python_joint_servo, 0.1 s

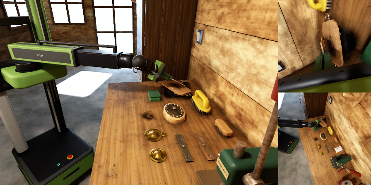R joints -23 225 51 -56 26, 803 497 107, 26 81 -52, -19 -48 -85, 3. Torso joints 620. Camera 1275 -345 495, -58 68 -46, 76 65 0
arm.servo_j([-0.398, 0.225, 0.898, -0.984, 0.450])
arm.gripper.move(0.003)
torso.move(0.620)

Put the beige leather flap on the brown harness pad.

arm.servo_j([-0.405, 0.229, 0.862, -0.990, 0.471])
arm.gripper.move(0.040)
